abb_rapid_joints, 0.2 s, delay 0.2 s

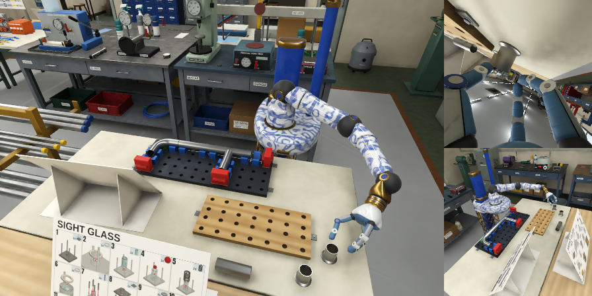R joints -68 100 -95 58 50 46 -29, 723 279 58, 77 -43 -48, 49 87 0, 35, tips 0 -56 147, 8 5 147, -9 5 147. Torso joints 536. Base. Camera 1298 27 818, -77 -21 -60, -26 97 -1
MoveAbsJ [-68.0,99.8,-94.5,58.2,50.2,46.2,-28.6], vmax, fine, tool0;
g_MoveTo 35.0;
Set_thumb [0.0,-56.4,146.9];
Set_index [8.1,5.2,146.9];
Set_middle [-9.2,5.1,146.9];
Set_torso [536.4];
Set_base [0.0,0.0,0.0];

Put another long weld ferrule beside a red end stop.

MoveAbsJ [-68.1,99.8,-93.7,59.8,50.6,44.6,-29.7], vmax, fine, tool0;
Set_index [8.9,5.8,147.3];
Set_middle [-8.9,5.0,146.8];
